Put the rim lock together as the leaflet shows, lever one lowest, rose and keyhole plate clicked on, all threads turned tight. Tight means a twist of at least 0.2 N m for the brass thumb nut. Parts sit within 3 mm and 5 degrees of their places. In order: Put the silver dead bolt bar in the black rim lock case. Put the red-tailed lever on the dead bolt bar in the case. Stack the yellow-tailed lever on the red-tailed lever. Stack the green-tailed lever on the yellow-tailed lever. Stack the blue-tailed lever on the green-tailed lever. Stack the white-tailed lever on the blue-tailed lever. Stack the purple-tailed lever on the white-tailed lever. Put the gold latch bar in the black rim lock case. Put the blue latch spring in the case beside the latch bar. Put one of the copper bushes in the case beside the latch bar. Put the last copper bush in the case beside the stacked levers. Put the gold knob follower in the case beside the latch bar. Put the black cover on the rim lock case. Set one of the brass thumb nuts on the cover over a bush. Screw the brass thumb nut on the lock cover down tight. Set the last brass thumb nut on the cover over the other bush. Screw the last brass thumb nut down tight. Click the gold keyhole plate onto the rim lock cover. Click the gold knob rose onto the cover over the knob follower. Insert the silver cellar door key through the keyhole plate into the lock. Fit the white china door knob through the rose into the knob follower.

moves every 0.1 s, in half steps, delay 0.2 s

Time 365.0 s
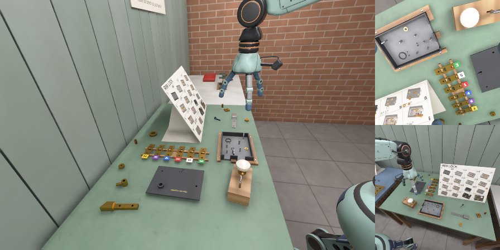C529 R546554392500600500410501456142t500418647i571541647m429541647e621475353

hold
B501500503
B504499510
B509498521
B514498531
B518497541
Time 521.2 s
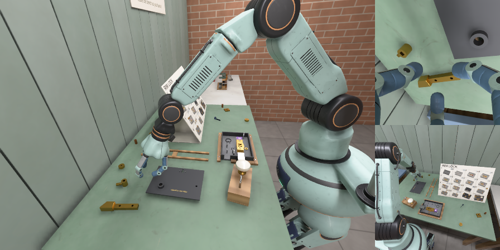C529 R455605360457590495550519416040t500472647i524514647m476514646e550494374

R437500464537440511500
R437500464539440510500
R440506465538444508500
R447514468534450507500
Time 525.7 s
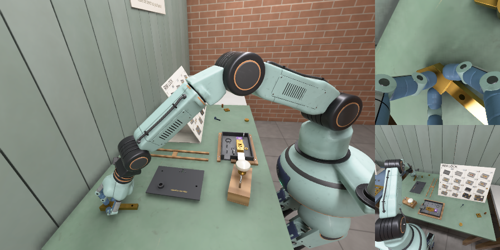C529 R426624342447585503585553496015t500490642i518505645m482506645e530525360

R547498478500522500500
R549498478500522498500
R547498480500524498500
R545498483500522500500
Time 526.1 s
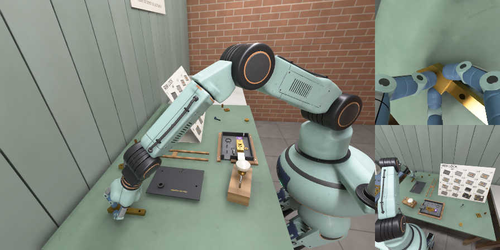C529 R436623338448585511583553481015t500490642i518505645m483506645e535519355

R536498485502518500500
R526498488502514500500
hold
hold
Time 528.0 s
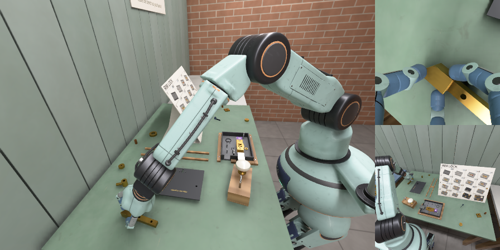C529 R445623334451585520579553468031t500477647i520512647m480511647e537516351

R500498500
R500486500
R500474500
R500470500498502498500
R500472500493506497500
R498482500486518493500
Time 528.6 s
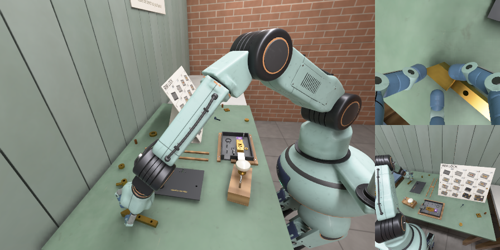C529 R445618334451585520579553467030t500477647i520512647m480511647e539513352

R496490501479528486500
R496496501474536481500
R496496501473540479500
R496496501475542479500
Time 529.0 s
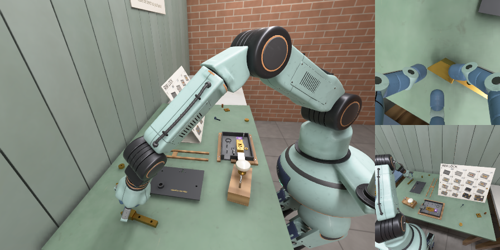C529 R445616334463592515574539446030t500477647i520512647m480511647e538514353

R498494500477544478500
R498496500479544476500
R496496501481544475500
R496498501483542477500
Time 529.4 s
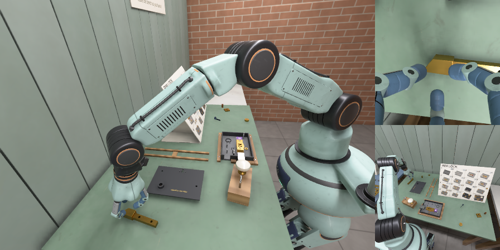C529 R445615334480597509559520422030t500477647i520512647m480511647e534519355

R496496503487538478500
R498492500491526484500
R500490500496512491500
R500492502499504496500
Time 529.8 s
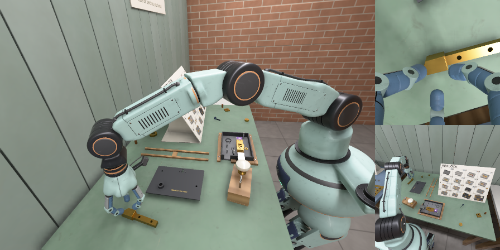C529 R445614334499600500534501406030t500477647i520512647m480511647e528532357

hold
hold
hold
B500502500
B499506500
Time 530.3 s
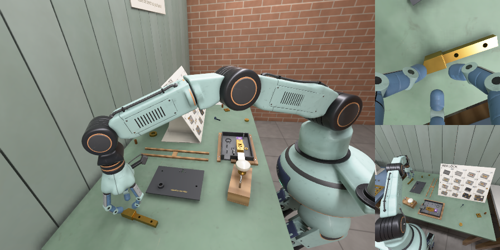C529 R445613334500600500532500405030t500477647i520512647m480511647e527533357

R500500498 B499513501
B498520501
B498526501
B498530502
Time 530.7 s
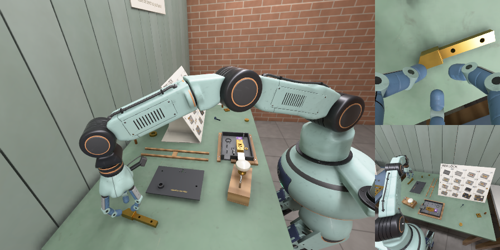C529 R445613331500600500532500405030t500477647i520512647m480511647e527533354

B497533502
B497534502
B497533502
B498531502
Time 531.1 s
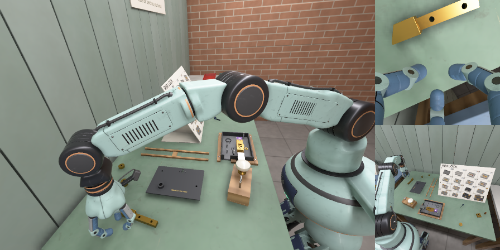C529 R444613316500600500533500405030t500477647i520512647m480511647e526533341

B498528502
B498523501
B498517501
B499510501
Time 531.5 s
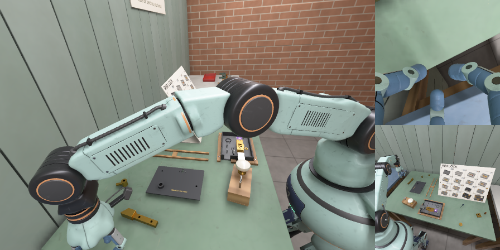C529 R442613302500600500533500406030t500477647i520512647m480511647e524533327

hold
hold
hold
hold
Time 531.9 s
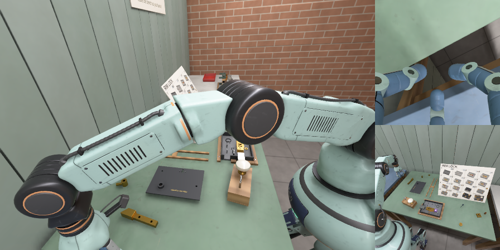C529 R442613298500600500533500406030t500477647i520512647m480511647e524533322

hold
R500498508500512500500t500492500i507504500m493504500
R500496518500528500500t500480500i517510500m483510500
R498494531502544500500t500480500i517510500m483511500
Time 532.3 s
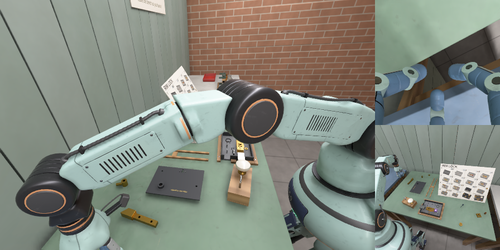C529 R442613299500600500533500405031t500476647i520512646m480511647e524533322

R497494537502554498500i512507500
R498494541502560498500
R498492541502562500500
R498492541502564500500m499500500
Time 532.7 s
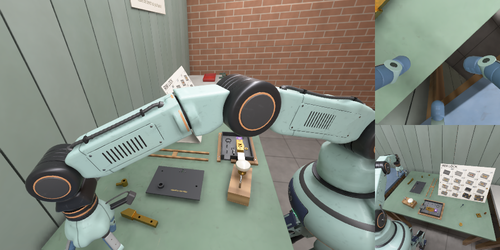C529 R442612305501600501498501400071t500456647i537522647m463522647e524532325

R498492541502562500500
R497492544502562500500
R499492543502562500500
R499494543502562500500
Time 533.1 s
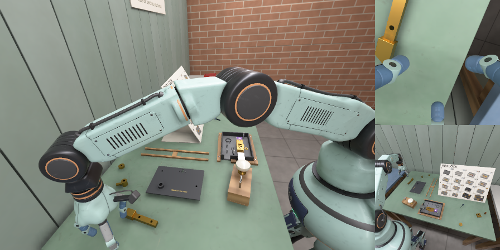C529 R441610315501600501452502412073t500455647i539522647m461522647e524529330

R498494541502562500500
R498494541502564500500
R498494541502562500500
R498496541502562500500
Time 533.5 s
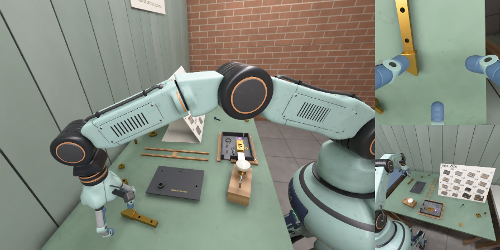C529 R441609324502600502417503444073t500455647i539522647m461522647e524527334

R496504542502560502500
R498524531502546502500
R500542520502530500500
R500542510502516500500
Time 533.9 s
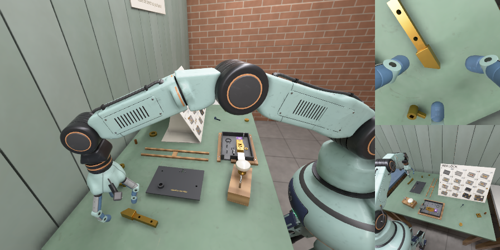C529 R441610333502600502401503489073t500455647i539522647m461522647e523527339

R498534502
R500518500
hold
hold
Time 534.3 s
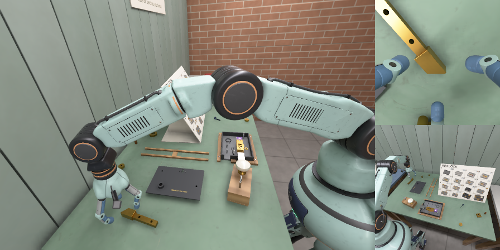C529 R441617335503600503400503496073t500455647i539522647m461522647e522531339

R498510502500498500500
R496522503
R498528502498498498500
R498526502
R498522502
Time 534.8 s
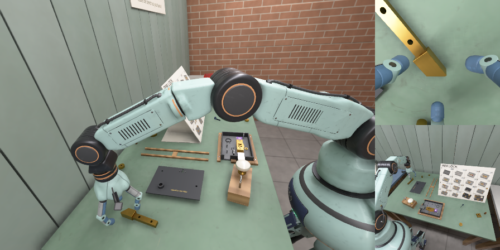C529 R440620335503600503400503495073t500455647i539522647m461522647e521533340

R500518502
R500510502
R500504500
hold
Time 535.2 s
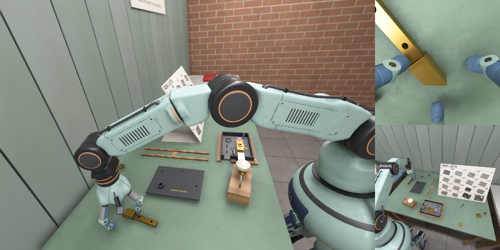C529 R440624335504600502400504494073t500455647i539522647m461522647e520535340

hold
Rt500506500i496497500m504497500
hold
Ri496498500m505497500
Rt500499500i495498500m505498500
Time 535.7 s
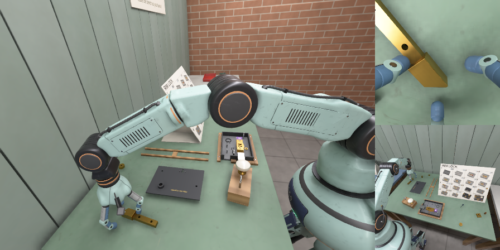C529 R440625335504600502400504494067t500458647i536520647m464520647e520535340

Ri495498500m505498500
Ri495497500m505497500
Ri496497500m505497500
Ri496497500m505497500
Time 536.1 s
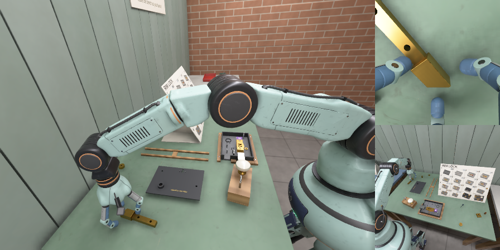C529 R440625335503600502400504494061t500457647i532518647m469518647e520535340

Ri495497500m505497500
Ri495498500m505497500
Ri495498500m505497500
Ri495497500m505497500
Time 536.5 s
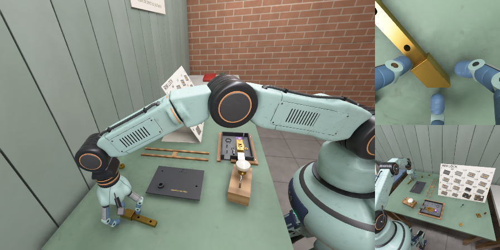C529 R440625335503600502400504494051t500457647i525515647m475514647e520535340

Ri496497500m505497500
Ri495497500m505497500
Ri495497500m505497500
Ri495497500m505497500
